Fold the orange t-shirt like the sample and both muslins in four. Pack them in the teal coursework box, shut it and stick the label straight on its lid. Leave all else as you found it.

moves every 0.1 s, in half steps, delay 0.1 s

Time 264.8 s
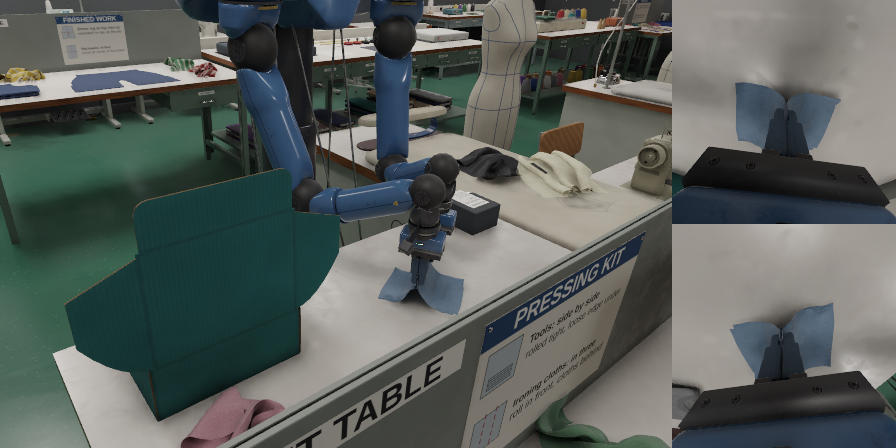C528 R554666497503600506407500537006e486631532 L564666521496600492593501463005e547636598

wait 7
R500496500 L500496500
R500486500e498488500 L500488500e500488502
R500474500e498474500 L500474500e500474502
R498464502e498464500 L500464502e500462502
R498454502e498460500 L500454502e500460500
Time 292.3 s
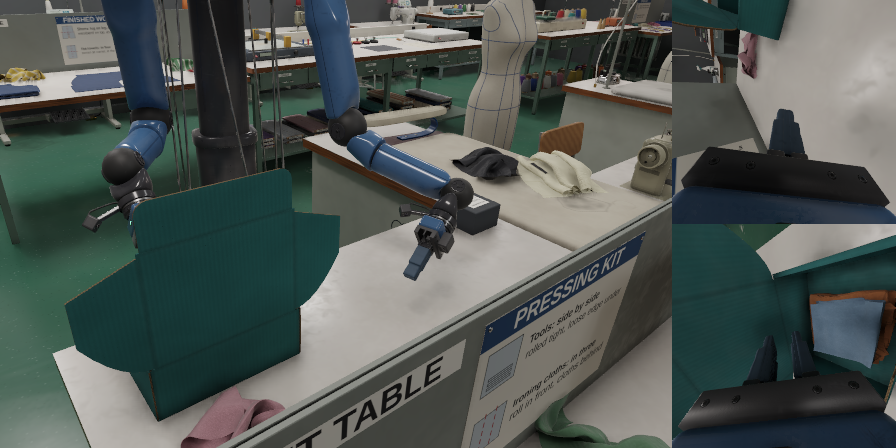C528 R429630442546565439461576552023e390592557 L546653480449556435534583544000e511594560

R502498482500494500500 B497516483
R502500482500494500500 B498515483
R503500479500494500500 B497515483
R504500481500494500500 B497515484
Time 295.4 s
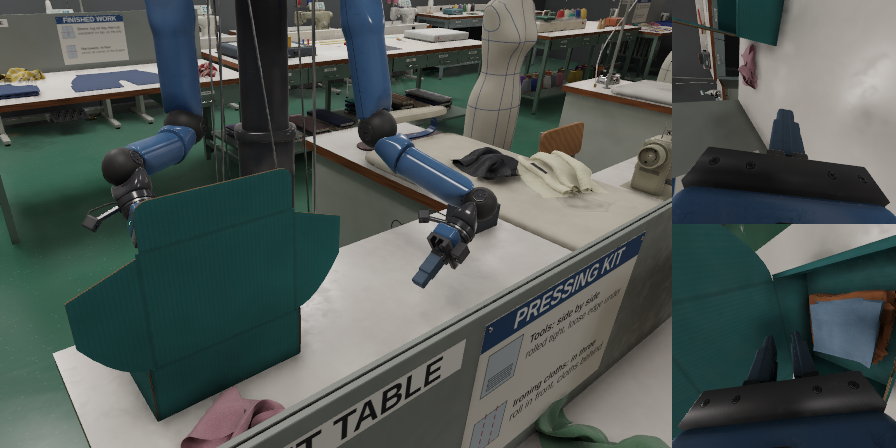C528 R429630442546564439462576552023e410596558 L549653473439556445542583538000e530594558

Re500514500 Le497516504
Re500516498 Le497518504
Re500520498 Le495520505
Re500524498 Le495524505
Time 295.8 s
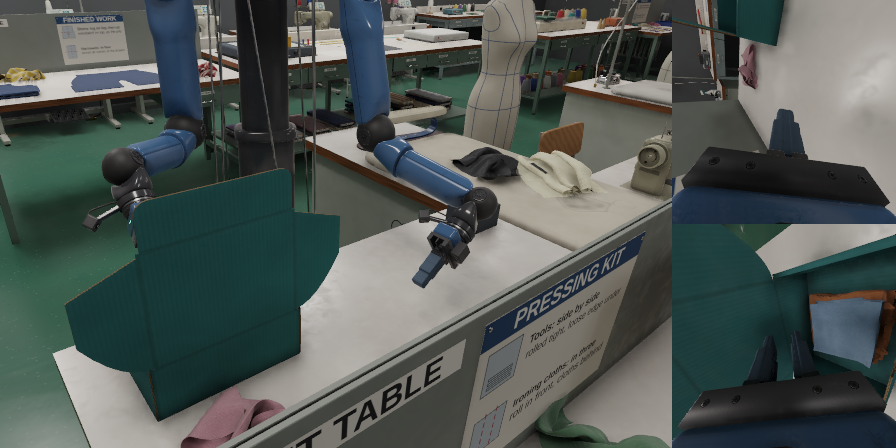C528 R429630442546564439462576552023e410599558 L549652473439556445542583538000e529597559

Re500526496 Le495528505
Re500528496 Le495530505
Re499532494 L500498500e495532505
Re499534494 Le497536504
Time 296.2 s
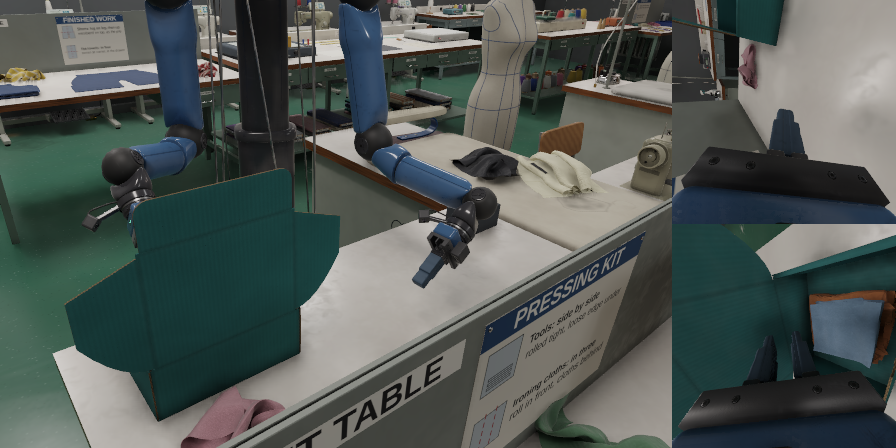C528 R429630442546564439462576552023e410604557 L549652473439556445542583538000e528603560

R500498500e499536492 L500498500e497538504
Re499538490 Le496538502
Re499540488 Le498540502
Re499542488 Le498542502
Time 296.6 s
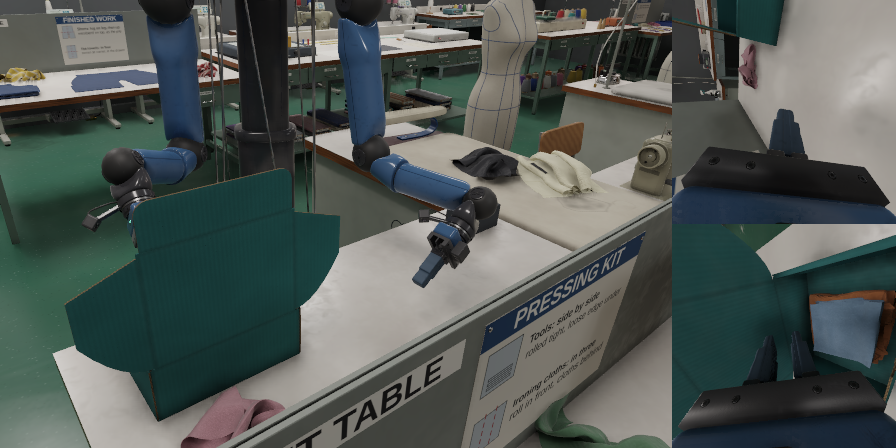C528 R429630442546564439462576552023e410612555 L549652473439556445542583538000e527611561

Re498542486 Le498542500
Re498542484 Le500542500
Re498542482 Le502540500
Re498540482 Le502540498
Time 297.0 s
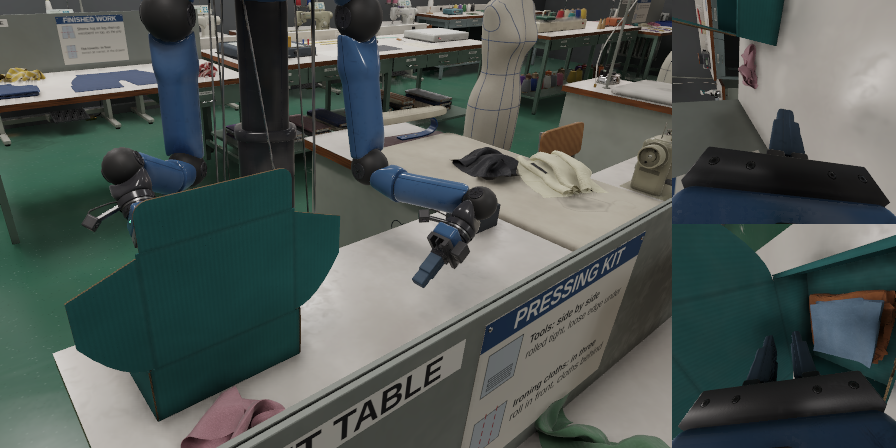C528 R429630442546564439462576552023e410622552 L549652473439556445542583538000e527620561

Re498540480 Le502538498
Re498540480 Le504540498
Re497540476 Le503540496
Re497540476 Le505540495
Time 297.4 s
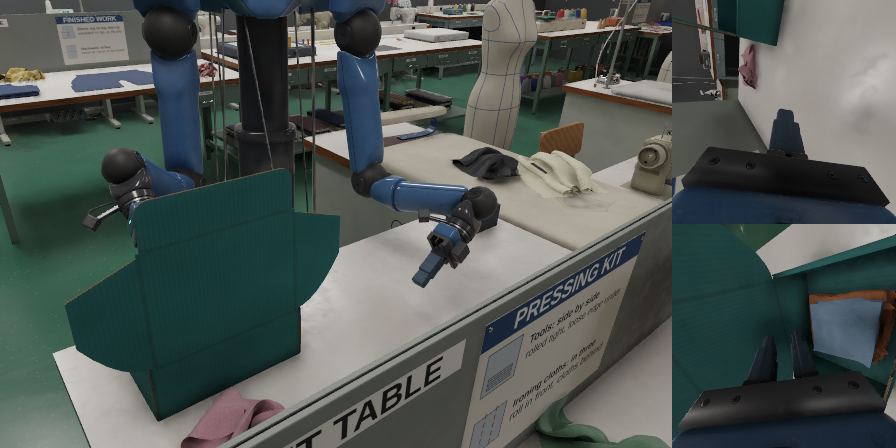C528 R429630442546564439462577552023e409631548 L549652474439556445542583538000e527629560

Re497540474 Le505540495
Re497540472 Le507540493
Re496538470 Le507540493
Re496538470 Le507538493
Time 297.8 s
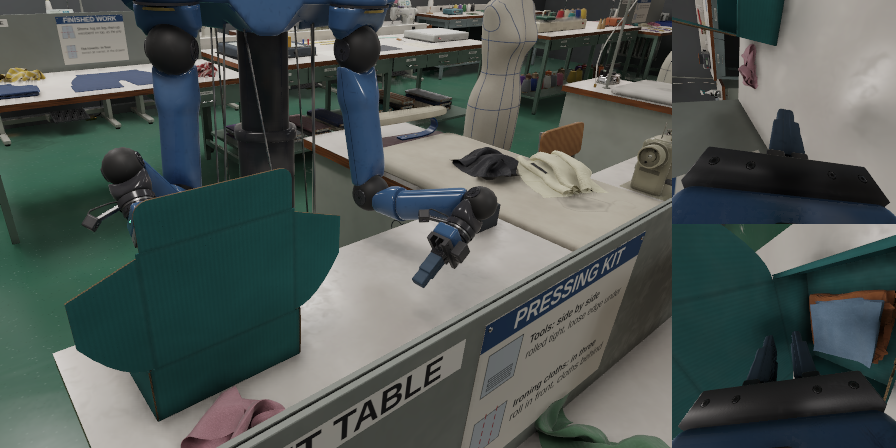C528 R428630442546564439462576552023e409639543 L549652473439556445542583538000e528638559

Re496536470 Le509538493
Re496536468 L500500500e509538491
Re496536466 Le511538491
Re496534464 Le511538491
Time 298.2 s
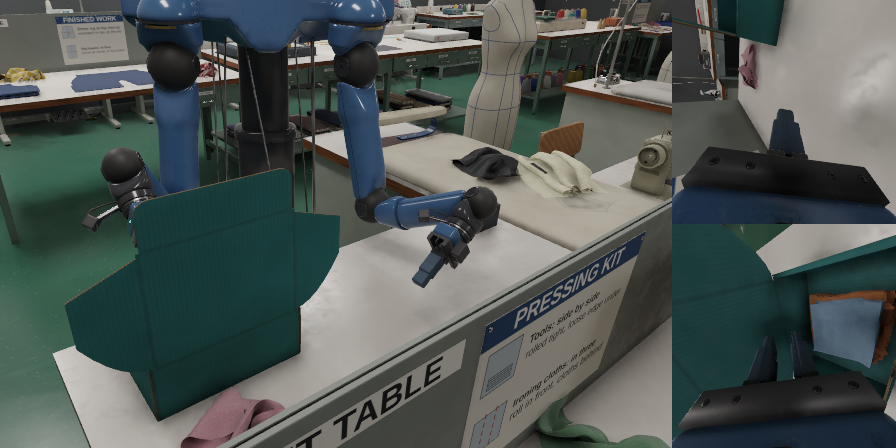C528 R428630442546564439462577552023e408648536 L549652473439556445542583538000e530647558

R500500500e496530468 Le511532491
Re497524474 Le509526491
Re497518478 Le507522493
Re498516480 Le505518495
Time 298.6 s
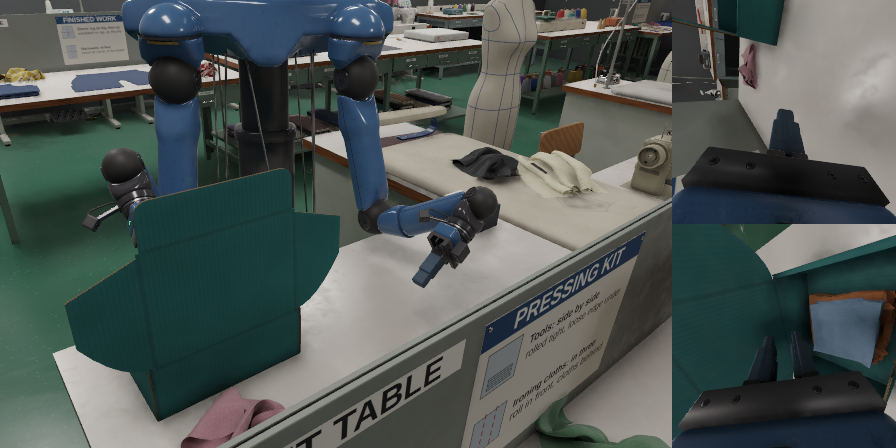C528 R428630442546564439462577552023e407654529 L549652473439556445542583538000e533654555

Re498514484 Le505516495
L500502500
Re499508490 Le504510498
R500502500
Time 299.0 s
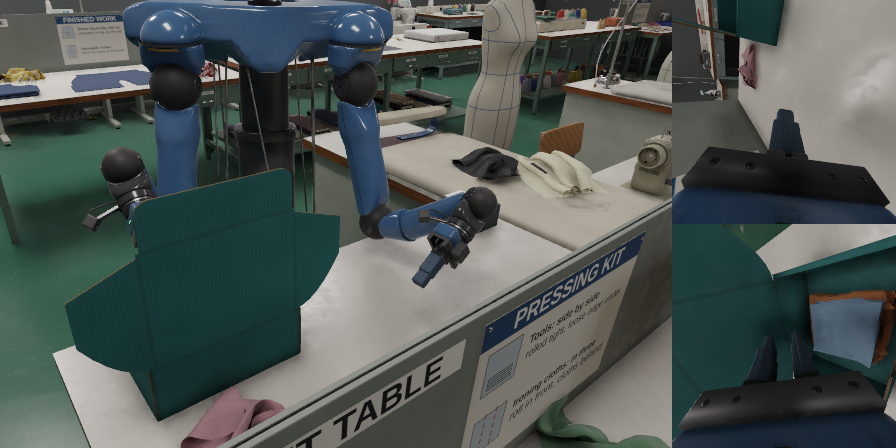C528 R428630442546564439462577552023e407657525 L549652473439556445542583538000e534657554

hold
hold
hold
L486512469500502500500
L472522439498506502500
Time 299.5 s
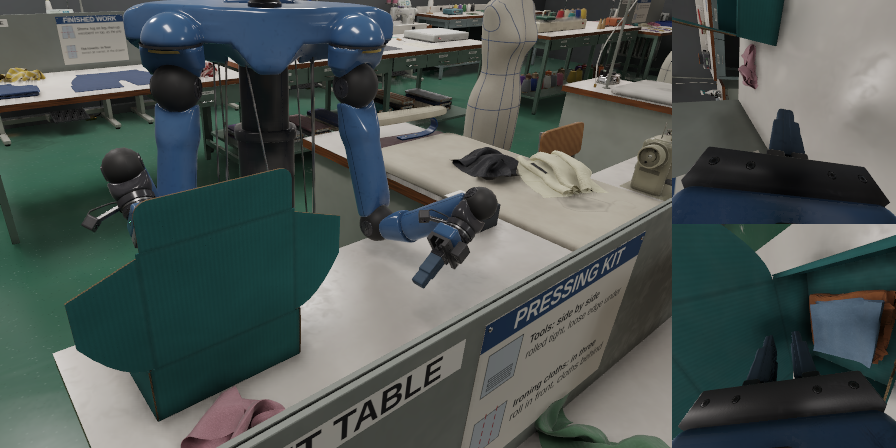C528 R429630442546564439462577552023e407657524 L549652473439556445542583538000e534658554

L466526426498506502500
L466526426498506502500
L467526428498506502500
L467526428498506500500
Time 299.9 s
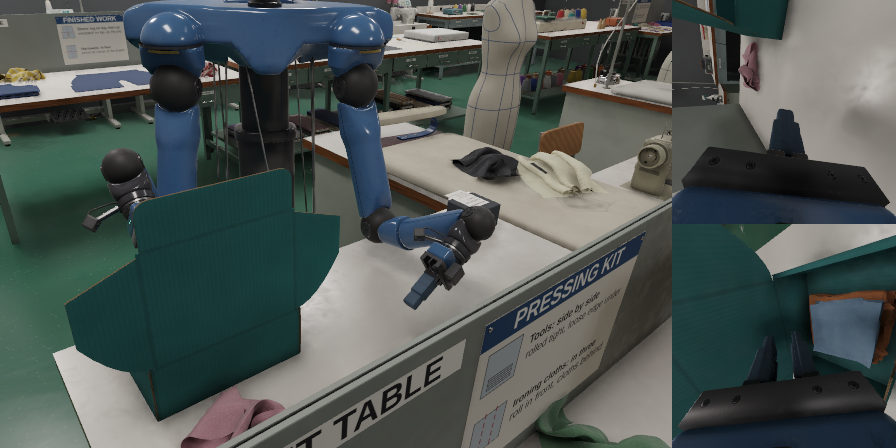C528 R428630442546564439462576552023e407657525 L542658459435555447542584535000e534656548

L467526428498506500500
L465524428498504502500
L453522429498504502500
L441520433498504500500
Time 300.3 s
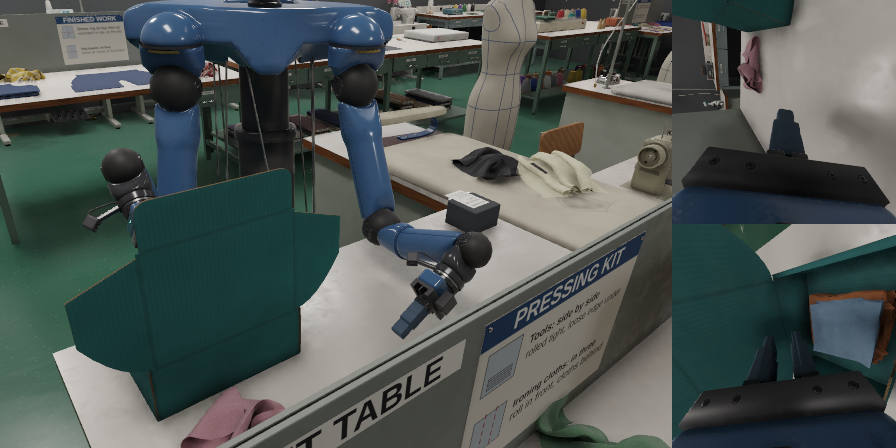C528 R429630442546564439462576552023e407657525 L535663443432553450542585532000e535653539

L435518436498504500500
L433518436498504500500
L435518436498504500500
L435518436498504500500
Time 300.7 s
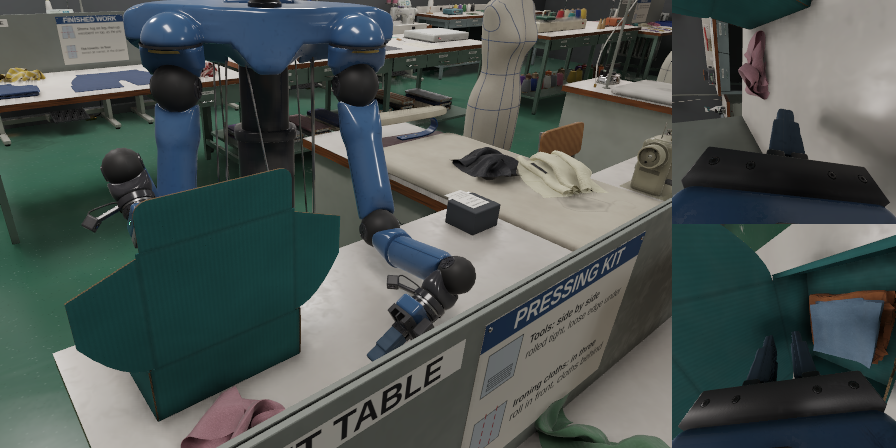C528 R428630442546564439462576552023e407657525 L521668428430552452543585530000e533650530

L436514441
L435510448500502500500
L435510452
L442508457
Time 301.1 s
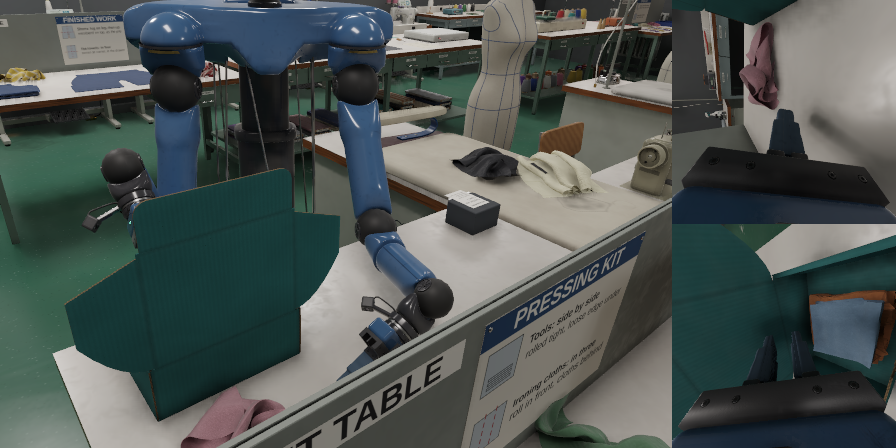C528 R429630442546564439462576552023e407657525 L507671415428552454543586528000e529644520

L465504474
L489500491498500500500
L500500500
L502500502500500500500
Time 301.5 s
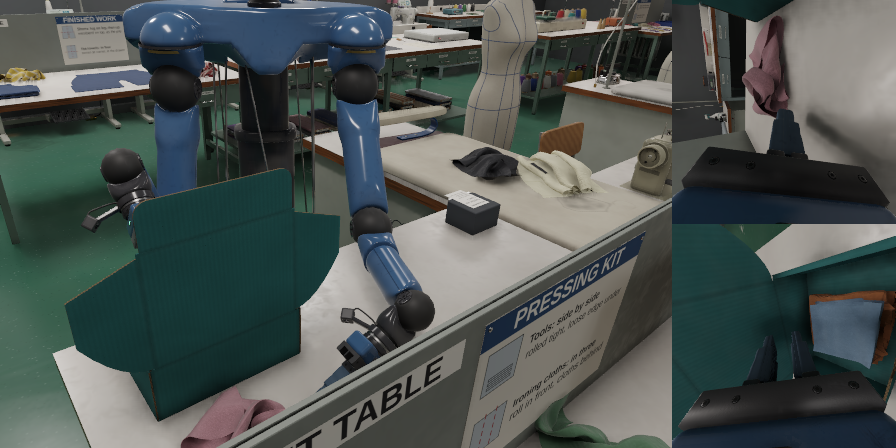C528 R428630442546564439462576552023e407657525 L499672409428551454543586528000e526641515

L496500499
L474502485500502500500
L452506474
L444506469500502500500
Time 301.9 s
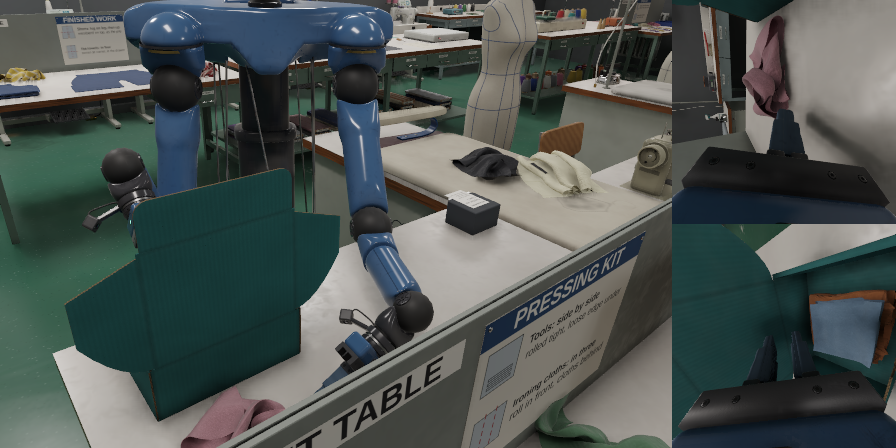C528 R429630442546564439462577552023e407657525 L497673408428551454543586528000e526640514

L444506471
L463510480
L483514492
L493516495
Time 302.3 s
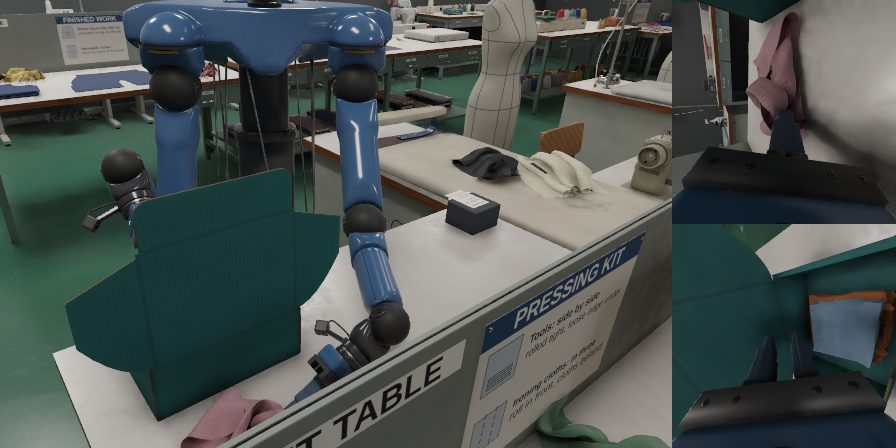C528 R428630442546564439462576552023e407657525 L486675402427551455544586527000e521635508

L493516495
L494518497
L494518497
hold
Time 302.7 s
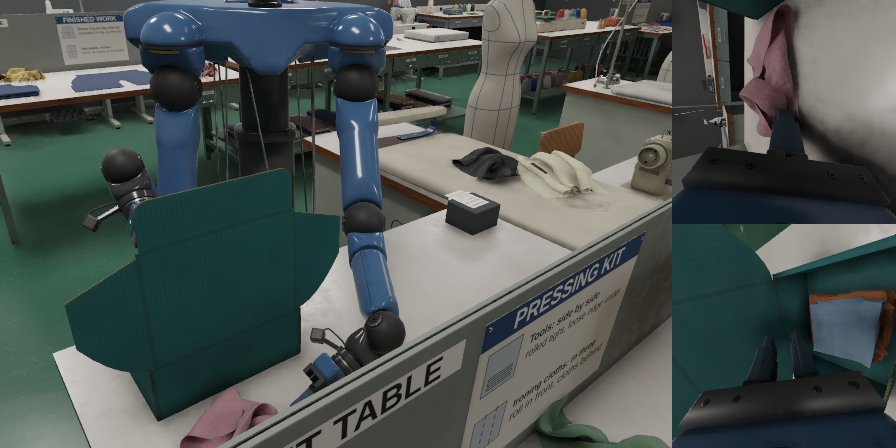C528 R429630442546564439462576552023e407657525 L484679401427551455544586527000e521634506

hold
L505508507
L514508512
L518508516
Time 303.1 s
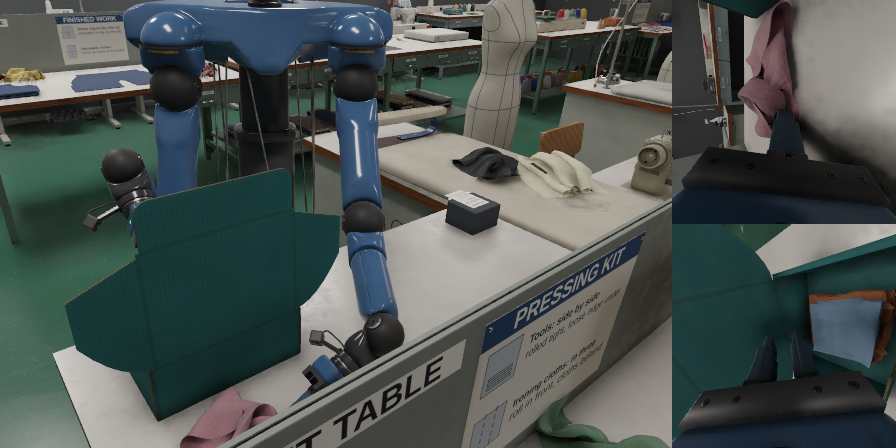C528 R428630442546564439462577552023e407657525 L484679401427551454543586527000e521633506

L520508518
L520508518
L522508517
L531508522
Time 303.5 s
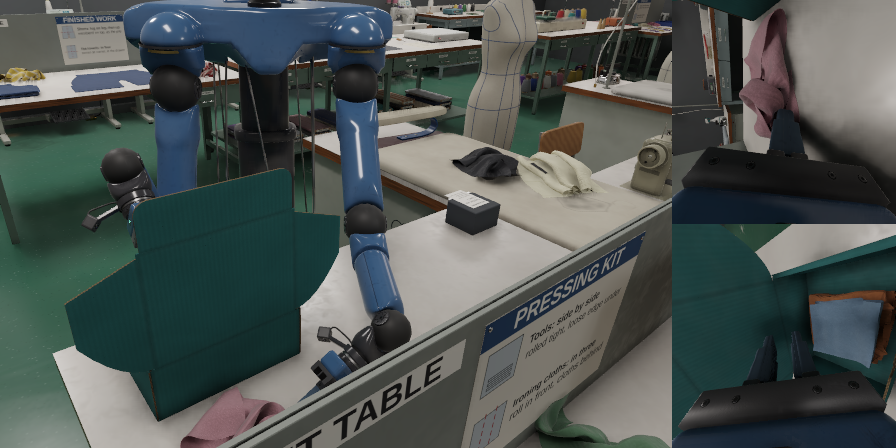C528 R428630442546564439462577552023e407657525 L488679404427551454543586527000e522636509

L540508529
L545508535
L547508534
L547508534502498498500
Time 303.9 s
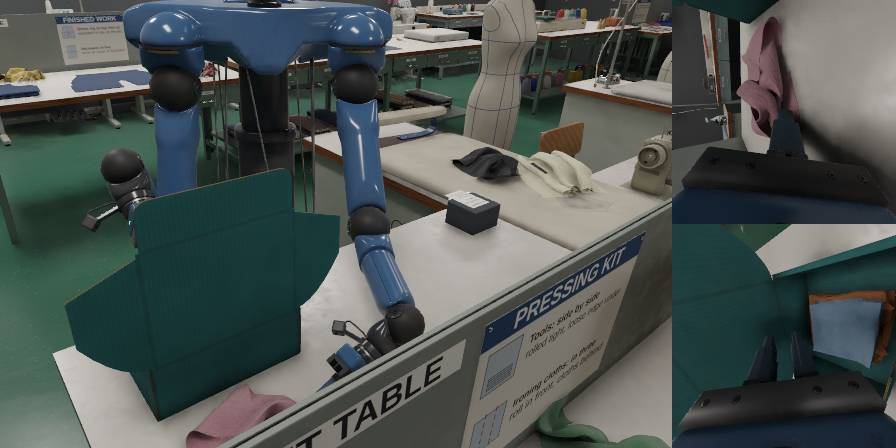C528 R428630442546564439462577552023e407657525 L496679409427551454543586526000e525641515

L542508533
L525508521
L511508509
hold
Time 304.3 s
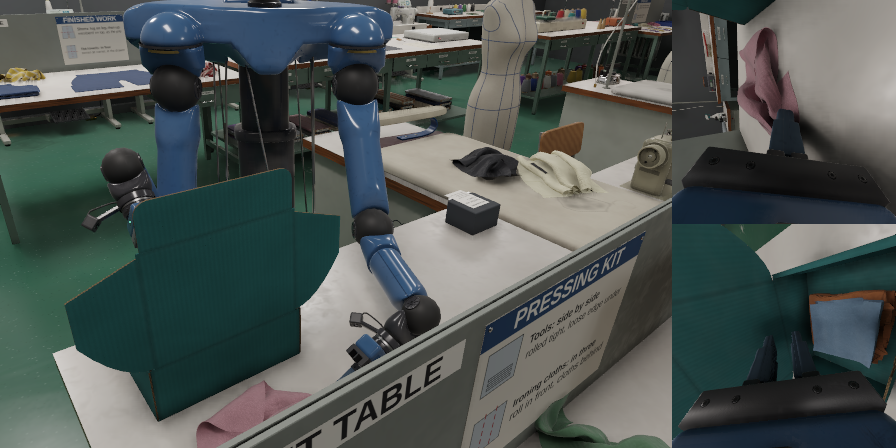C528 R428630442546564439462577552023e407657525 L503679415428551453543586527000e528645520

hold
L527508519504498500500
R502500500 L553508538504496500500
L564508546502496498500
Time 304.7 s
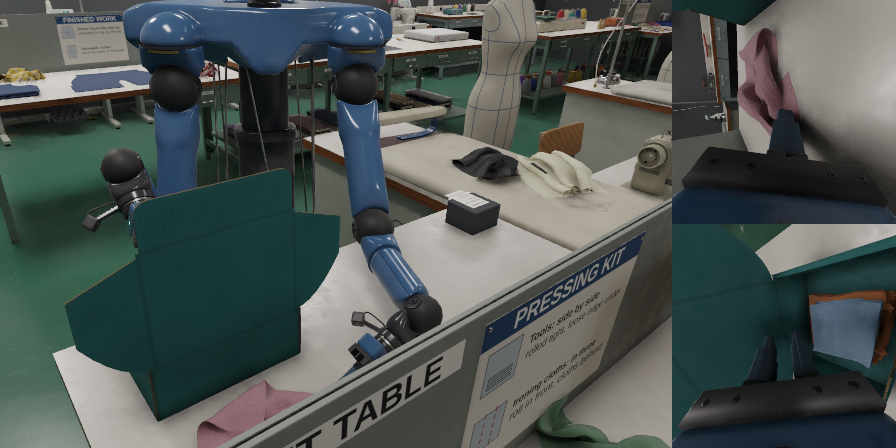C528 R428630442546564439462577552023e407657525 L506679416428551453543586527000e528645521

L562508547502496498500
L562508545
L562506545504498498500
L562506543504496498500
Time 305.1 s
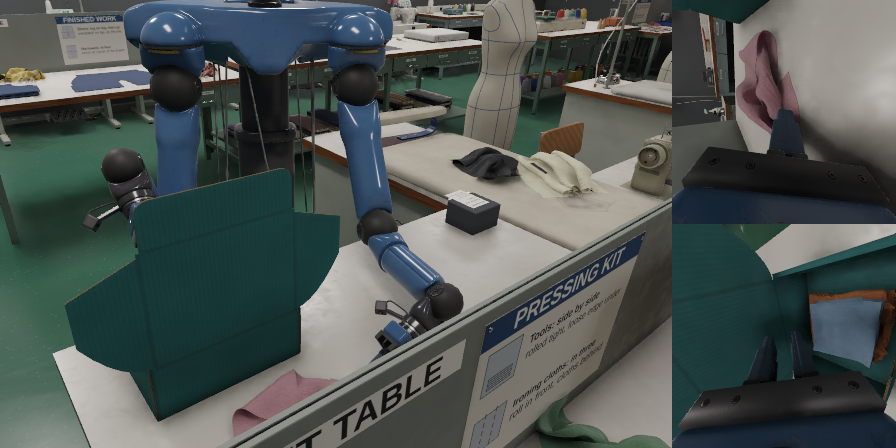C528 R429630443546564439462577552023e407657525 L519679426429551451542586529000e532649529

L560506545
L562506545502496498500
L562506545502496498500
L561506549504494498500
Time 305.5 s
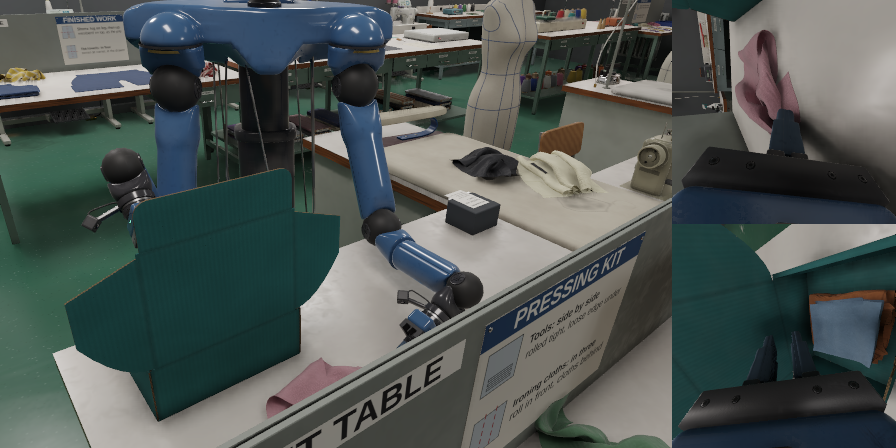C528 R429630442546564439462577552023e407657525 L532679435431552449542585530000e535651535

L561506553504492500500
L562506557502490500500
L562506557502490498500
L562506557504492498500
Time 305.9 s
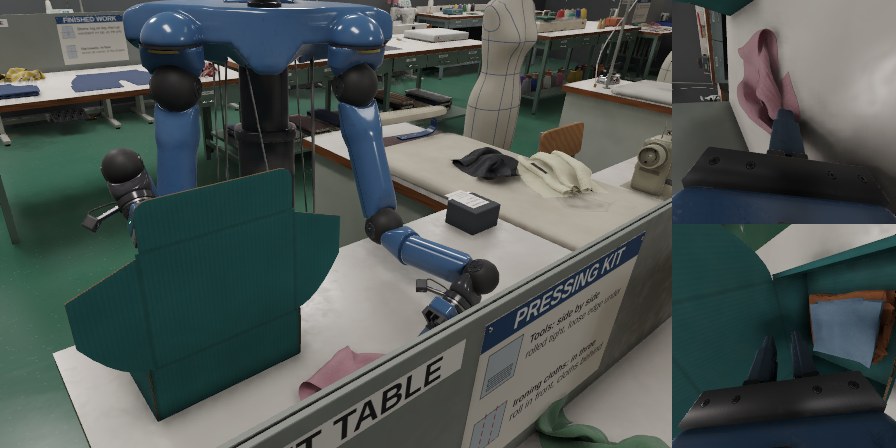C528 R428630442546564439462577552023e407657525 L545679446434552446541585533000e537654542

L562506557504492498500
L562506557504490498500
L559506555504490500500
L551506554502490500500
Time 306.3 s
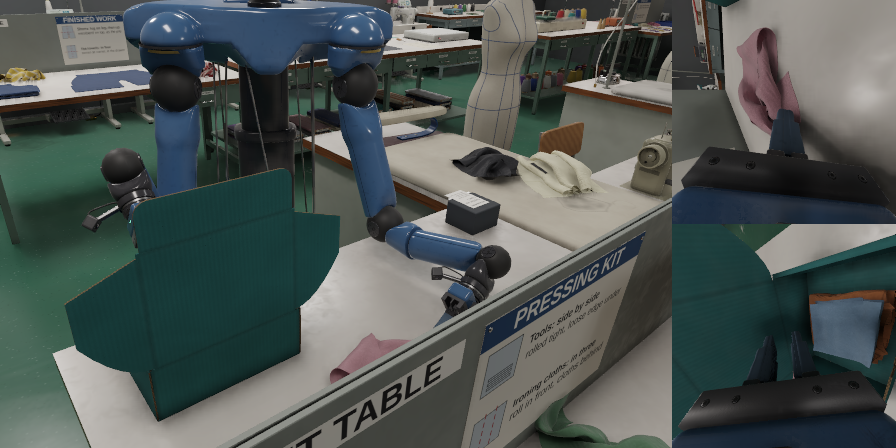C528 R428630442546564439462577552023e407657525 L558679457439554442539584537000e538655548

L541506553502490498500
L537506552504488498500
L535506552504488500500
L535506552504488500500
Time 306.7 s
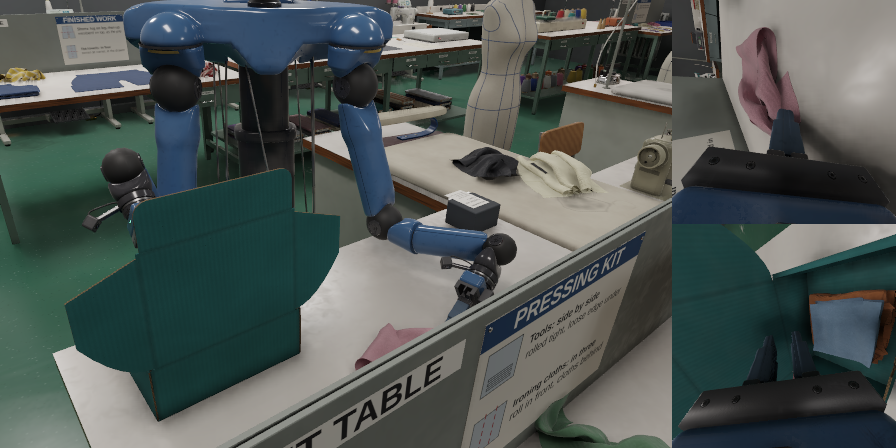C528 R429630442546564439462577552023e407657525 L568679468444554437537584540000e538657554

L535506552504488498500
L535506552504488498500
L535506552504488500500
L531506551504488500500
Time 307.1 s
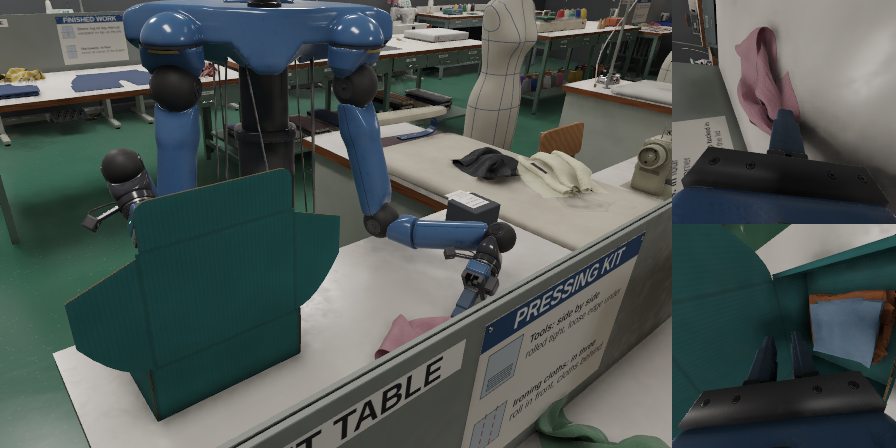C528 R428630442546564439462577552023e407657525 L575679479450555433534583544000e537658559

L526506549504488500500
L524506549504488500500
L524506547504488500500
L524506547504488498500
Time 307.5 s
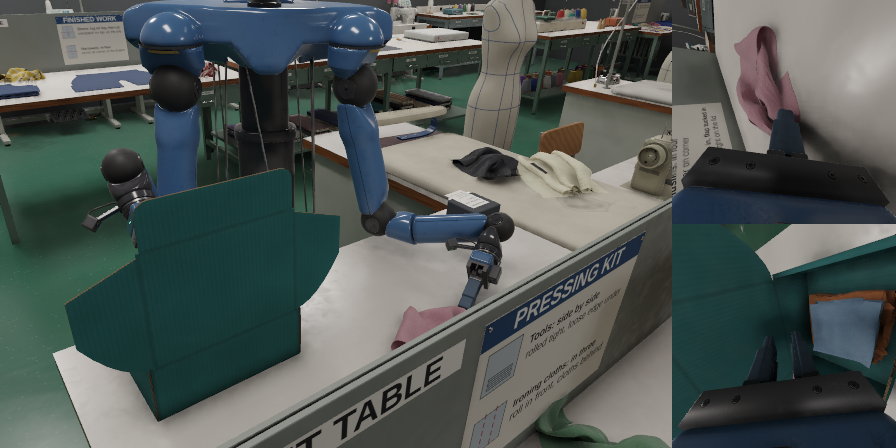C528 R428630442546564439462577552023e407657525 L581679490456556429530583547000e535659563

L522506546504488500500
L512506531502492500500
L503504512
L503494506
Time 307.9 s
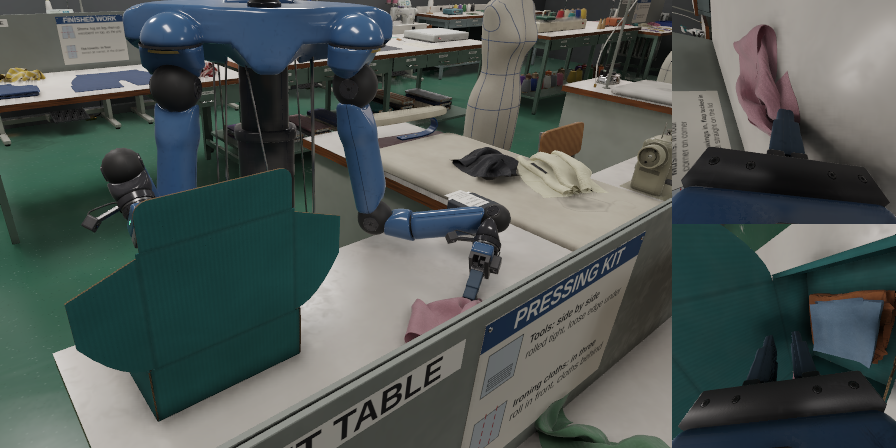C528 R428630442546564439462577552023e407657525 L585679498462556427526583550000e533660566

L505482509504498500500
L505472511502498500500
L503472510500498500500
L503482506
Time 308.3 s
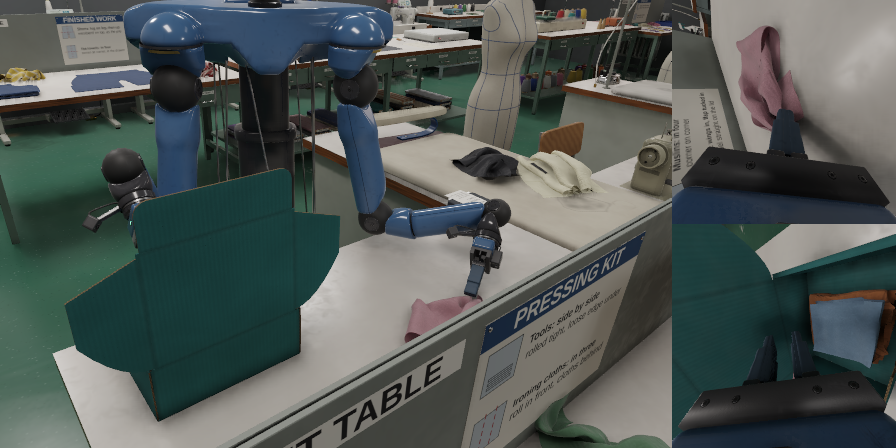C528 R429630442546564439462576552023e407658525 L586676500463557427526582551000e534659566

hold
L500500500
hold
hold
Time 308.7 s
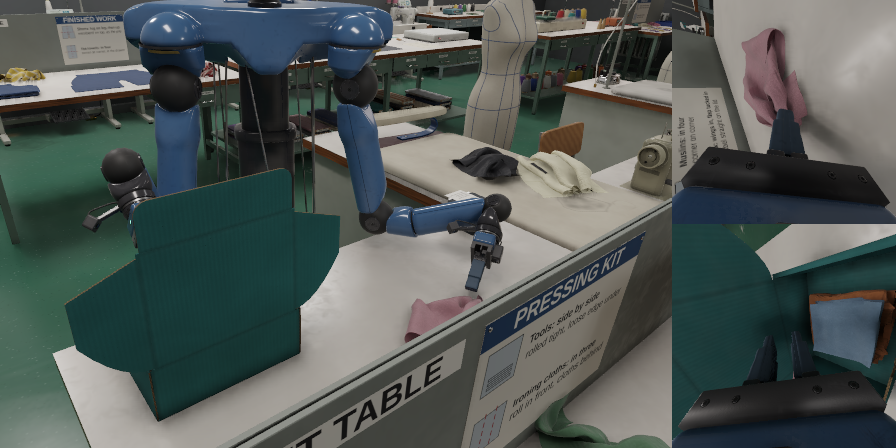C528 R429630442546564439462577552023e407657525 L587673500464557427526582551000e534659566

R498492500 L500492500
R500478500e500482496 L500480500e500482500
R500464500e500464500 L500466500e500464500
R500454500e500456500 L500454500e500456500
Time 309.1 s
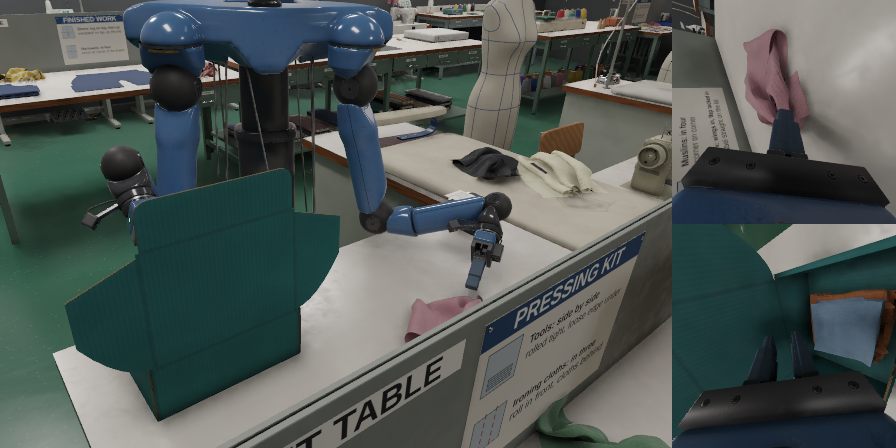C528 R429628442546564439462576552023e407656524 L587671500464557427526582551000e534658566

R500448502e499454490 L500446500e502458500
R500450502e499456492 L500450500e502458500
R500458500e500458500 L500458500e500458500
R500460500e500458500 L500460500e500458500
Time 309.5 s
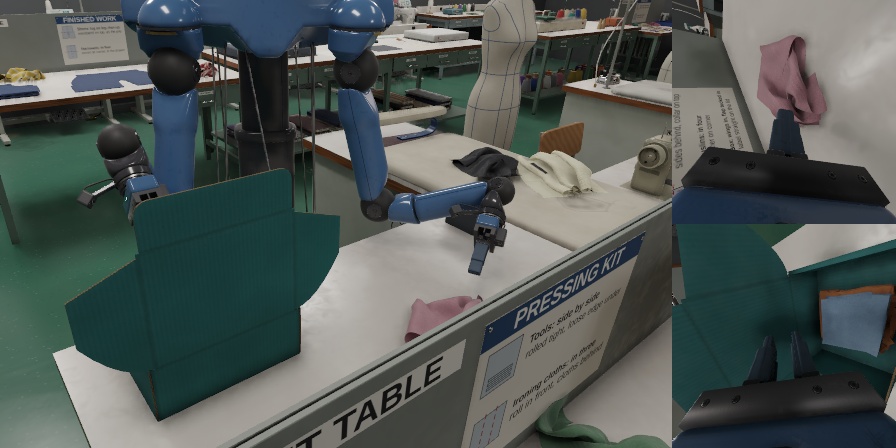C528 R429617442546564439462577552023e406646522 L587660500464557427526582551000e534649566

R500460500e500460500 L500460500e500460500
R500460500e500460502 L500460500e500460500
R500460500e500460502 L500460500e498458500
R500460500e500460502 L500460500e498460500
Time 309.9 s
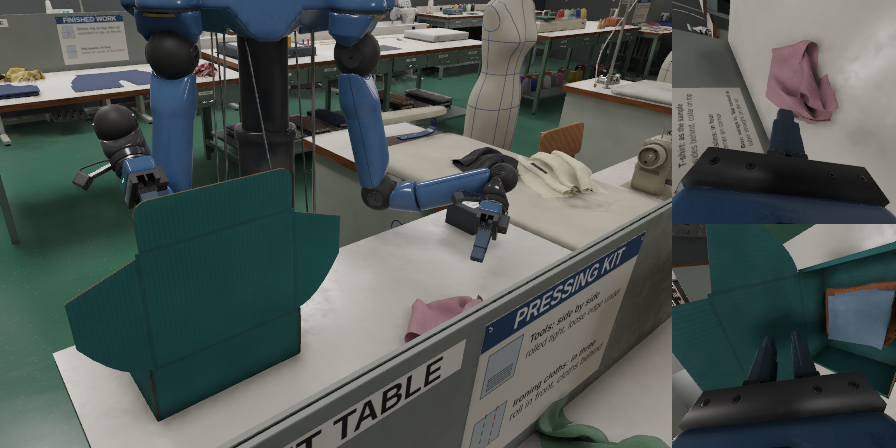C528 R429608442546564439462577552023e407637522 L587652500464557427526582551000e534639566

R500460500e500460500 L498460500e498460500
R500464500e500462504 L500464500e498460500
R498474500e502464514 L500474500e496462500
R498488502e501480512 L500486502
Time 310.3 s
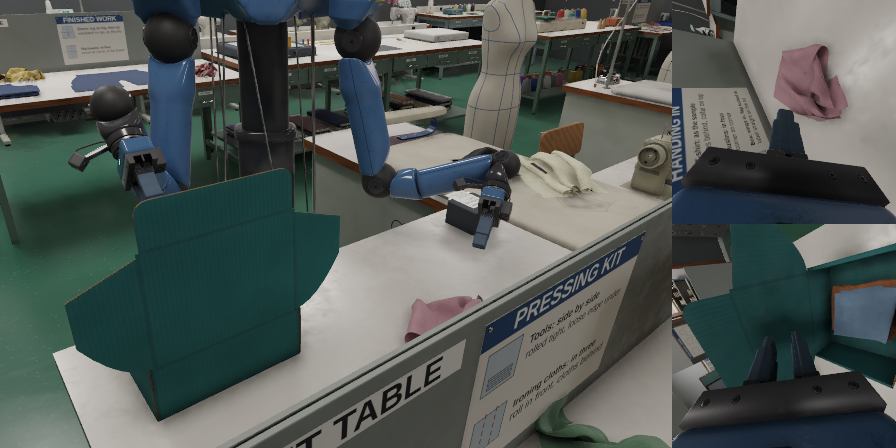C528 R429600442546564439462576552023e407628523 L587643500464557427526582551000e534631566

R500496502
L500500500
hold
hold
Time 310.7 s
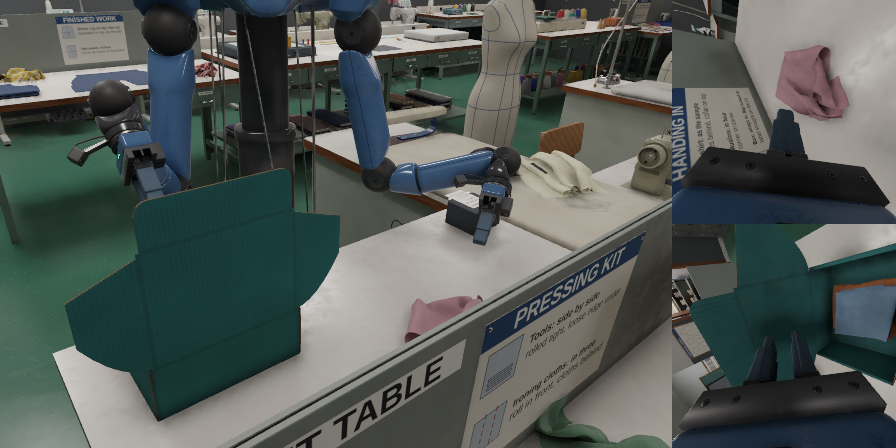C528 R429598443546564439462577552023e407626524 L587642500464557427526582551000e534628566

R518512516504502501500 L481498490493512493510
R536526532507506505500 L461498481486524488500
R545532539507506505500 L453500476484528486500
R547532536509506505503 L453502478484528486513
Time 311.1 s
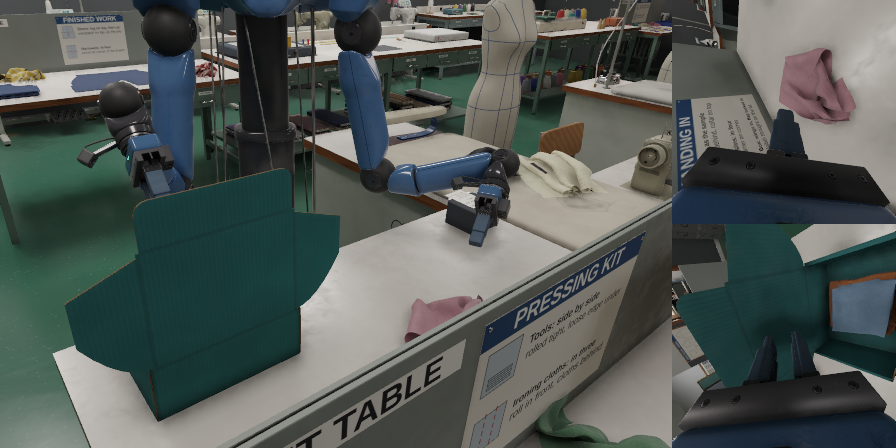C528 R432601446543567440462574555023e409627528 L583641498460556427534583545000e533628566

R545530537509506505500 L453500478484530484500
R545530537509506505500 L455500475484530484505
R543532537509506505500 L455500475484528486500
R545532537509506505504 L455500477486528486504
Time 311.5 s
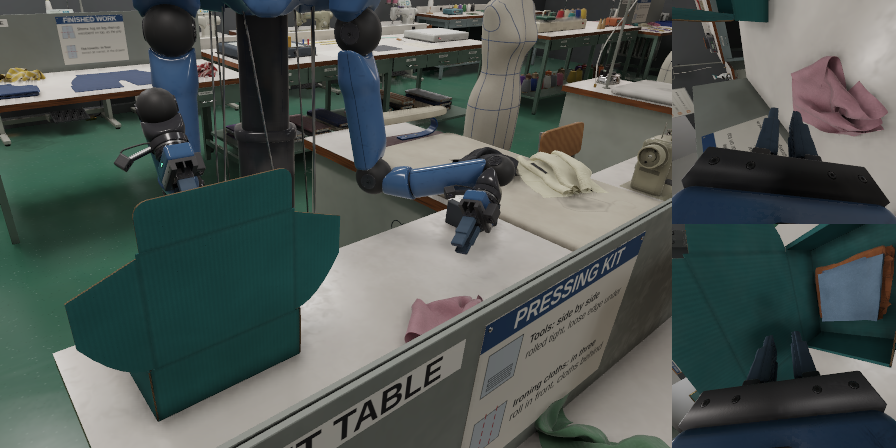C528 R443608454538572442462569561023e412629537 L572642493450552431552582525018e530628565

R545530537508506503500 L455502477486528484500
R545530537508506503500 L455502477484528484505
R543532537509506505500 L455502477484528486500
R543532537509506505500 L455500479484528486504
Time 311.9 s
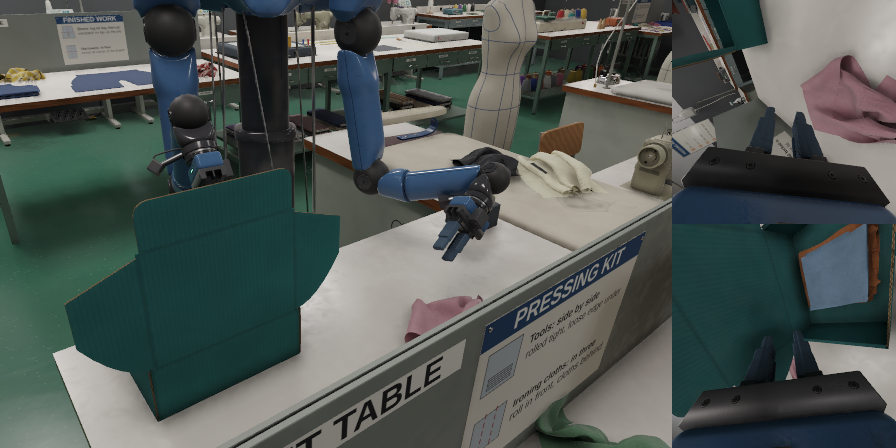C528 R452615462532577445463564567027e413629544 L562642487442551436564577503027e528629564

R545532537509506505500 L455500479484530486500
R545530537509506505500 L455502477484530486505
R545530537509508505500 L457502477484528486500
R545532537508506503503 L457502479484528484504
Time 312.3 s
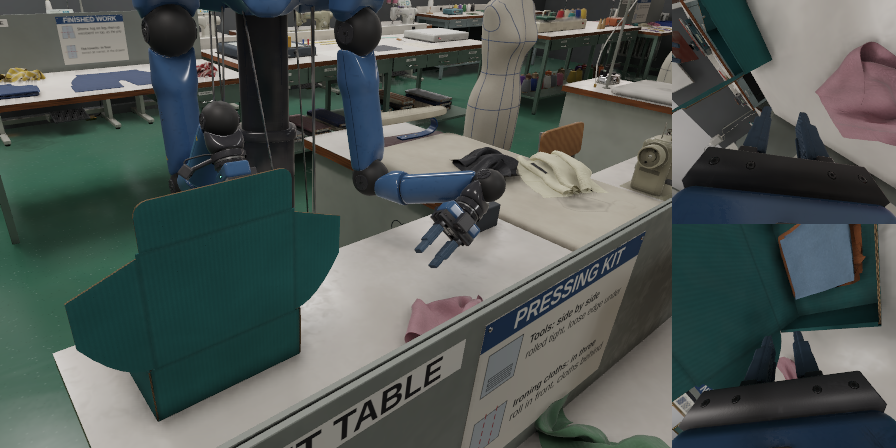C528 R462622470526581448464558573027e412630547 L552643482434551444570568479036e528628562

R543532537508506503500 L457502479484528484500
R538528533509506505500 L459502481486526486500
R525516521 L474502487493516491500
R509504507
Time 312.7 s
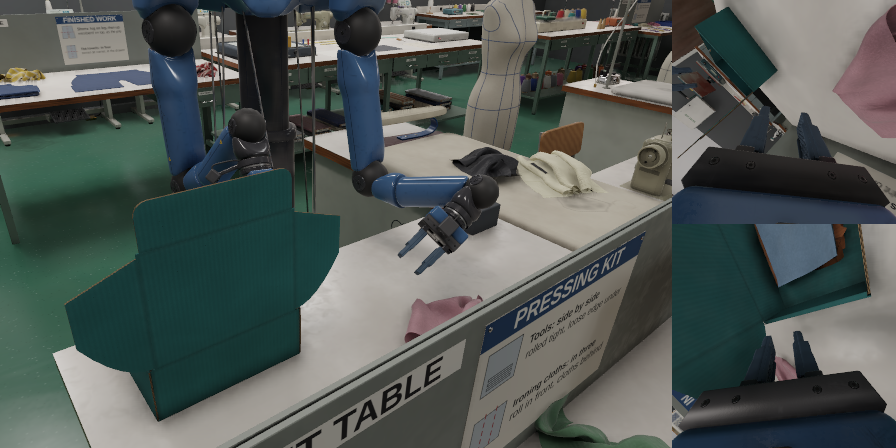C528 R471629478521585452466552578030e413630548 L543644478430553453571556457040e528628560

L500498500
hold
hold
hold
hold
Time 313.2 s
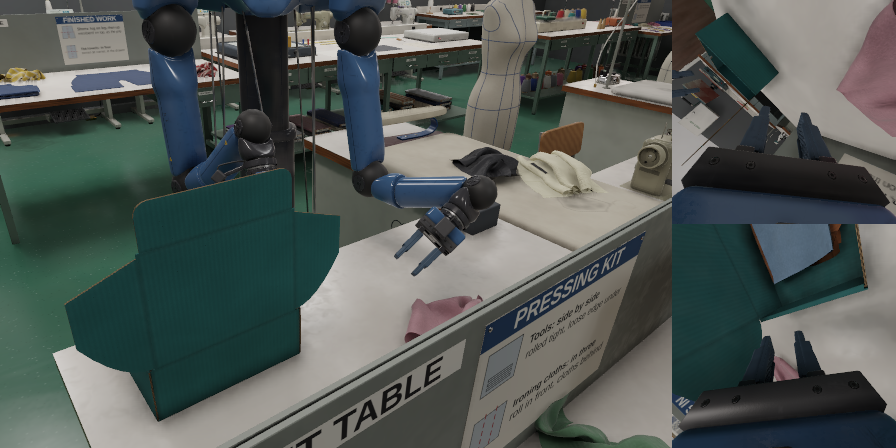C528 R473630479520586453466552579030e414630547 L542644477429553454571555455040e528628559

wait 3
B500502504
B499508515
B498517530
L506500503498500502500 B496525545
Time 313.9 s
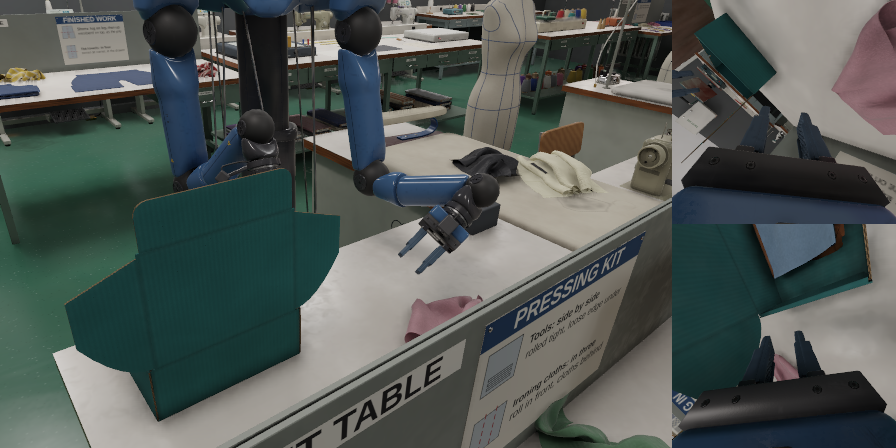C528 R477630479522586454464552578030e415630547 L546643480431554452572554457040e529628561

R510498503 B495531557
B493536565
B493538569
B493537568
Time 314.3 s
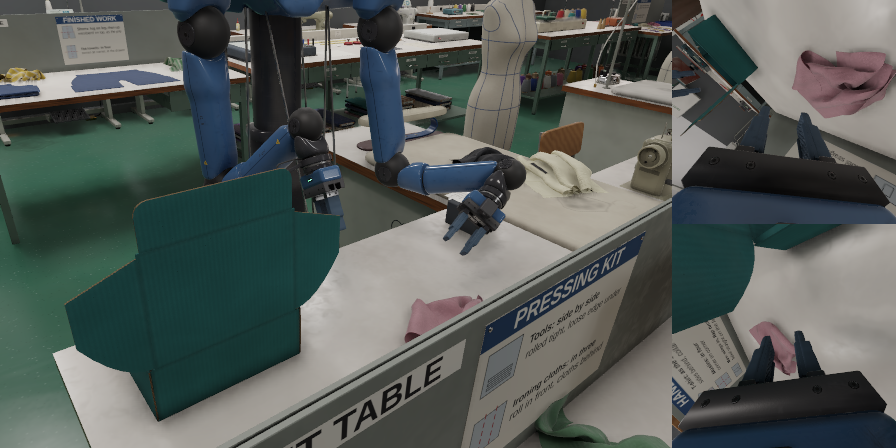C528 R509630490530586458450551570030e434630545 L577644503440553440578555470040e544628578

L496498500 B494534564
B495530556
B496523545
B497516531
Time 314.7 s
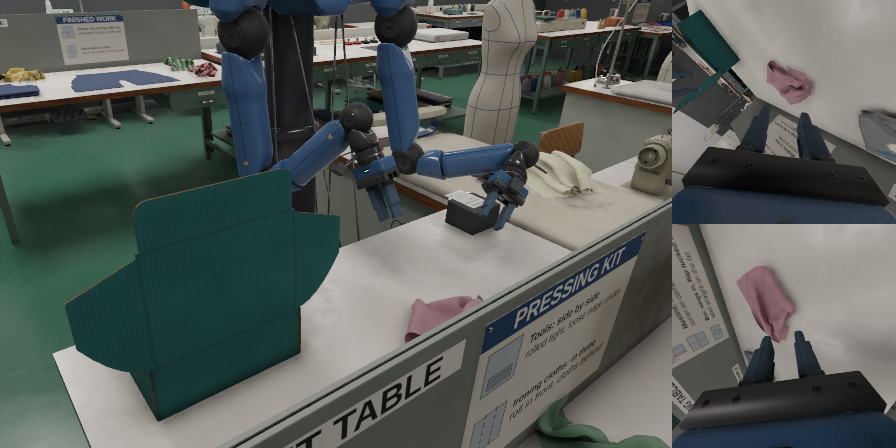C528 R539630507537586464438551559030e456630547 L603644533452552429582555485040e557628601

B499508515
hold
hold
hold
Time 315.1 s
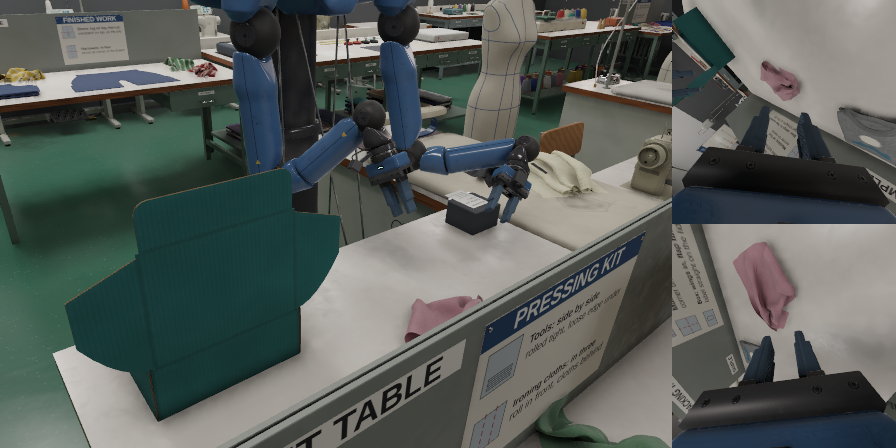C528 R545630512538586466436552557030e462630549 L608644540455552428583555489040e560628608

hold
hold
hold
hold
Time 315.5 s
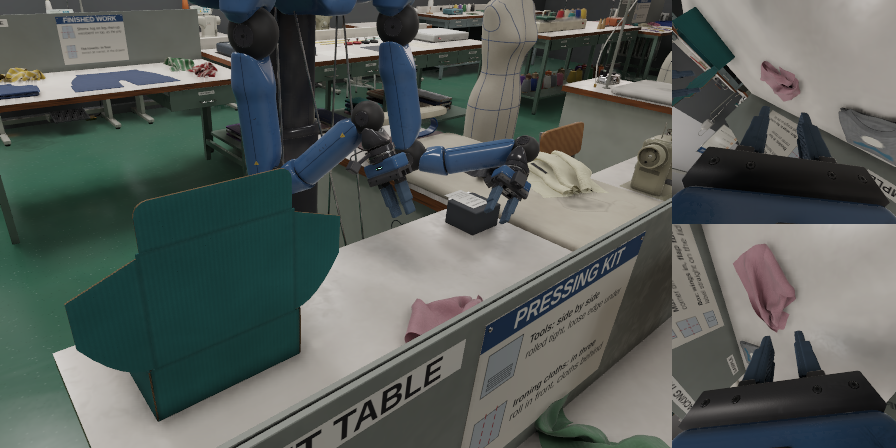C528 R544630511539586466436552557030e462630548 L608644539455553428583555489040e560628608

hold
R498500498
hold
hold
